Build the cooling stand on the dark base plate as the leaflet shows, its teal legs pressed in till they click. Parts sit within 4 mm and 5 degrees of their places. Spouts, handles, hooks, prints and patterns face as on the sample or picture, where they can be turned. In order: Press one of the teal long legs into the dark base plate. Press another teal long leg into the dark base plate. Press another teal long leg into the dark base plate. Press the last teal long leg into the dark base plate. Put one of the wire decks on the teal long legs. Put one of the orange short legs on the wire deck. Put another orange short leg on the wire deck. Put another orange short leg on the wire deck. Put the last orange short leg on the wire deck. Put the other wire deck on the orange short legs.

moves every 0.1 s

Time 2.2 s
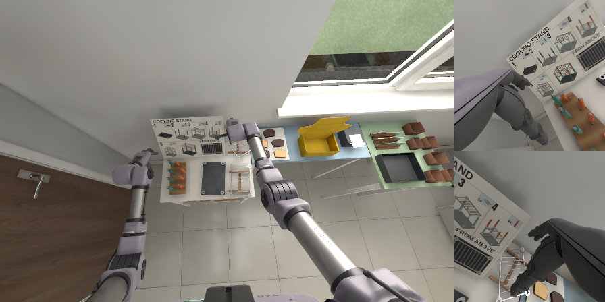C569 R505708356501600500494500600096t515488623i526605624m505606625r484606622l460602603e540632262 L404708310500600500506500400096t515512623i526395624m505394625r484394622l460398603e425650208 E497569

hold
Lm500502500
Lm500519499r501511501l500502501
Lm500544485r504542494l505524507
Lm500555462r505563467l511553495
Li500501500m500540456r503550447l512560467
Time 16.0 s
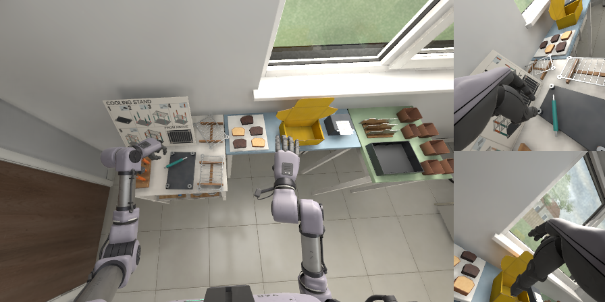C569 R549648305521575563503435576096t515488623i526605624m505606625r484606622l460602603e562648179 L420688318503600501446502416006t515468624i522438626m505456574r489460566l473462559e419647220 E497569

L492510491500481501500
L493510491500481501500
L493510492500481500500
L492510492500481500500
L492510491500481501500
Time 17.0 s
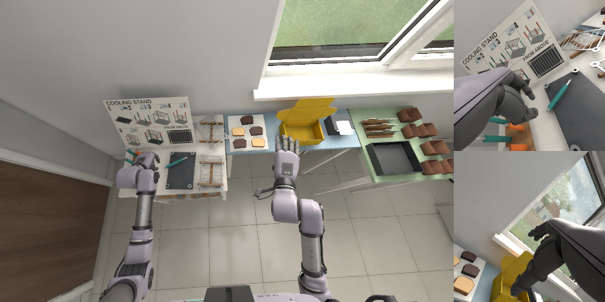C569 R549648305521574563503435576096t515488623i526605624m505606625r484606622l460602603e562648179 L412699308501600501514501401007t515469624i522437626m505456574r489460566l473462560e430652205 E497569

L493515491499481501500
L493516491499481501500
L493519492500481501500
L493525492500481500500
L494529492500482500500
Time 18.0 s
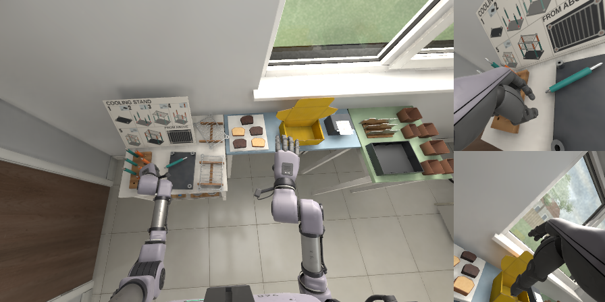C569 R549648305521574563503435576096t515488623i526605624m505606625r484606622l460602603e562648179 L407719302500600500556500417007t515469624i522437626m505456574r489460566l473462560e438653204 E497569

hold
hold
B504495503
B510485507
B518474512
B525464517
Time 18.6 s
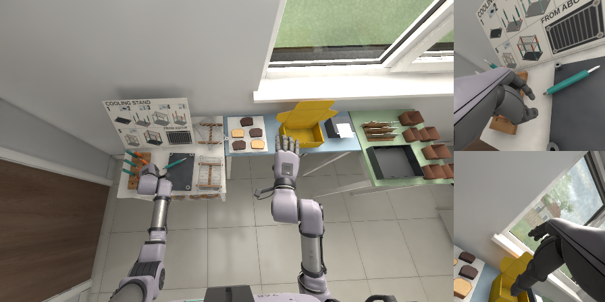C569 R551644308520574564502435576096t515488623i526605624m505606625r484606622l460602603e566644183 L409715304500600500557500418007t515469624i522437626m505456574r489460566l473462560e442649207 E497569

B531457521
B534452523
B537449525
B538448526
B537449525
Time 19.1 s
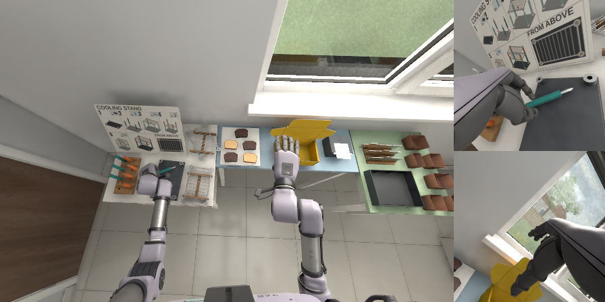C569 R553645308520574564502435576096t515488623i526605624m505606625r484606622l460602603e568645182 L412717303500600500557500418007t515469624i522437626m505456574r489460566l473462560e444650206 E497569

B533454522
B528461519
B522469515
B516478511
B508489506
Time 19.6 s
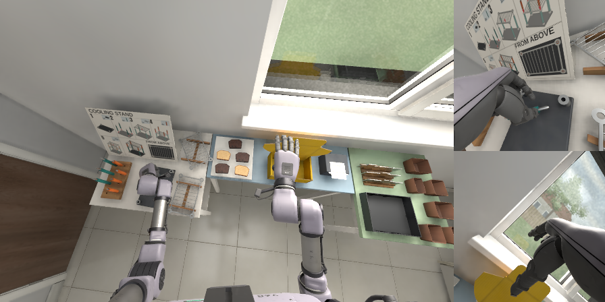C569 R554646304520574564502435576096t515488623i526605624m505606625r484606622l460602603e568646178 L413717301500600501557500418007t515469624i522437626m505456574r489460566l473462560e444651202 E497569

hold
hold
hold
hold
hold
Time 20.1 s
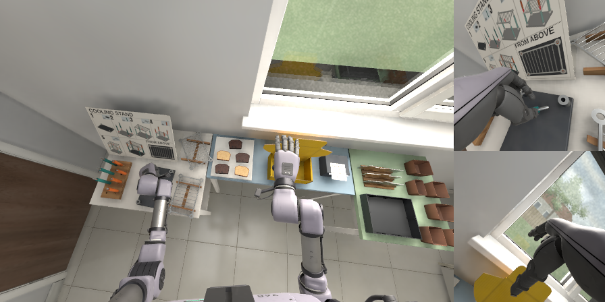C569 R548644307521574563503435576096t515488623i526605624m505606625r484606622l460602603e561644181 L406716305500600500556500417007t515469624i522437626m505456574r489460566l473462560e437649206 E497569

hold
E503500
E519499
E547497
E582494
E613492
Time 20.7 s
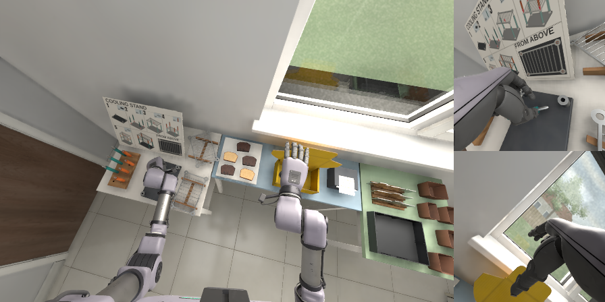C569 R560646297527574561511435575096t515488623i526605624m505606625r484606622l460602603e561646171 L419717309500600500547500412007t515469624i522437626m505456574r489460566l473462560e440651209 E506568

E634490
E642490
E635490
E615492
E582494
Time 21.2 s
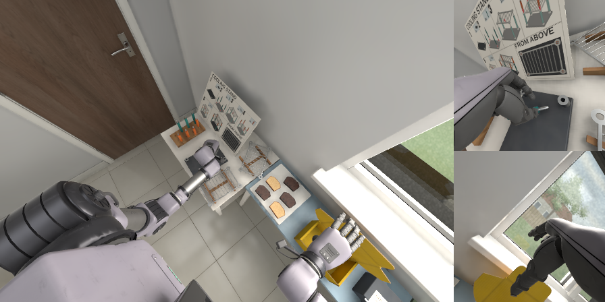C565 R584647248560574529557435550096t515488623i526605624m505606625r484606622l460602603e503647151 L484718348500600500479500402007t515469624i522437626m505456574r489460566l473462560e435652257 E546565

hold
hold
hold
hold
hold
hold
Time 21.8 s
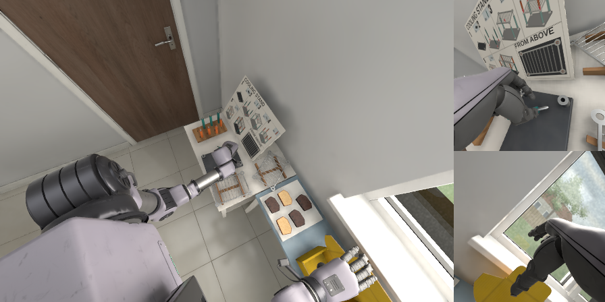C565 R585649228565574516566435537096t515488623i526605624m505606625r484606622l460602603e485649151 L508720347500600500459500409007t515469624i522437626m505456574r489460566l473462560e441654270 E555565

hold
L500501500
L500503500
L500505500
L500506500
L500506499
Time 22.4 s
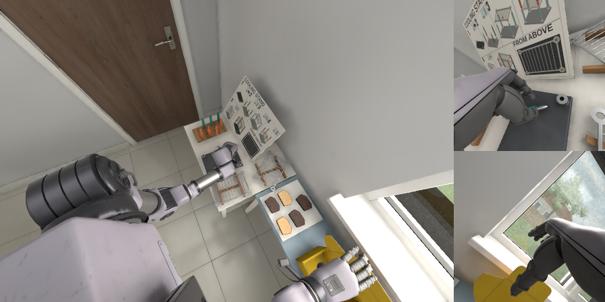C565 R585649228565574516566435537096t515488623i526605624m505606625r484606622l460602603e485649151 L508723347500600500459500409007t515469624i522437626m505456574r489460566l473462560e442654270 E555565

L500506499
L500506500
L500506500
L500505500
L500506500
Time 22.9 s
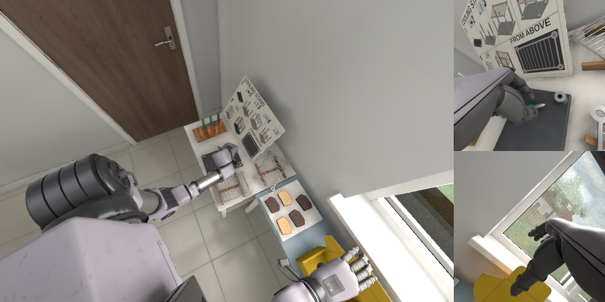C565 R585649228565574516566435537096t515488623i526605624m505606625r484606622l460602603e485649151 L508726347500600500459500409007t515469624i522437626m505456574r489460566l473462560e442654270 E555565

L500506500
L500506500
L500506500
L500505500
L500505500
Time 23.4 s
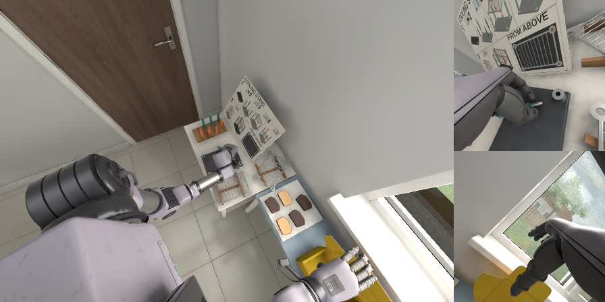C565 R585649228565574516566435537096t515488623i526605624m505606625r484606622l460602603e485649151 L508729347500600500459500409007t515469624i522437626m505456574r489460566l473462560e443654271 E555565

hold
hold
hold
Lt500496500i500504500
Lt500494500i499505500
Li499506500
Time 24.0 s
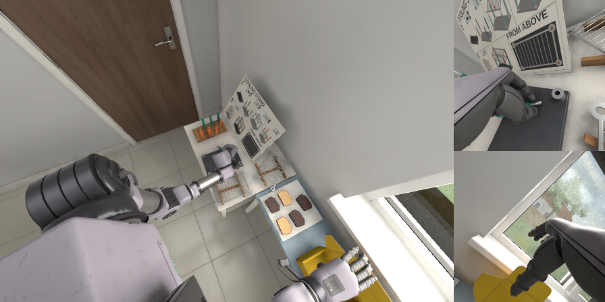C565 R585649228565574516566435537096t515488623i526605624m505606625r484606622l460602603e485649151 L508729347500600500459500409001t515465624i521441626m505456574r489460566l473462560e444654271 E555565

Lt500495500i499506500
Lt500495500i499506500
Lt500499500
Lt501496498i500506497l500500499
Lt501491496i499509495m500500497r500500497l500500498
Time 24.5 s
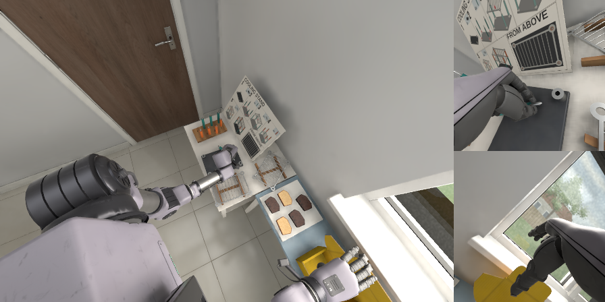C565 R585649228565574516566435537096t515488623i526605624m505606625r484606622l460602603e485649151 L508729347500600500459500409000t515464625i521446626m505456574r489460566l473462559e444654271 E555565

Lt502487495i499511495l500500497
Li499510496m500500497r500500497
L500496500m500500497r500500497l500500498
L500489500t503490497m500500497l500500498
L500481500m500500497r500500497l500500498
